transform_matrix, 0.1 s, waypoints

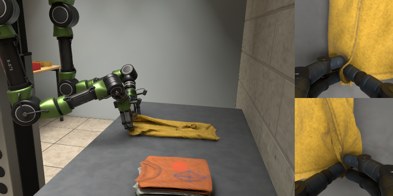R 475 49 840, 24 8 -97, 7 -100 -7, 0, tips 0 -8 143, 12 7 145, -12 8 145. L 467 186 840, 25 -5 -97, 4 -100 7, 0, tips 0 7 143, 12 -7 145, -12 -8 145. Base. Camera 771 -998 1268, -20 95 -26, 98 21 1
right matrix: 0.969 0.069 0.236 0.475 0.052 -0.995 0.080 0.049 0.241 -0.065 -0.968 0.840; gripper: 0.000; thumb: 0.000 -0.008 0.143; index: 0.012 0.007 0.145; middle: -0.012 0.008 0.145
left matrix: 0.967 0.041 0.251 0.467 0.057 -0.997 -0.053 0.186 0.248 0.066 -0.966 0.840; gripper: 0.000; thumb: 0.000 0.007 0.143; index: 0.012 -0.007 0.145; middle: -0.012 -0.008 0.145
base: 0.000 0.000 0.000

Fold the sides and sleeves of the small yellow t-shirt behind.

right matrix: 0.970 0.070 0.235 0.440 0.052 -0.995 0.080 0.046 0.239 -0.065 -0.969 0.839; thumb: 0.000 -0.005 0.142; index: 0.012 0.005 0.144; middle: -0.012 0.006 0.144
left matrix: 0.967 0.041 0.250 0.432 0.056 -0.997 -0.054 0.185 0.247 0.066 -0.967 0.840; thumb: 0.000 0.004 0.142; index: 0.012 -0.005 0.145; middle: -0.012 -0.006 0.144
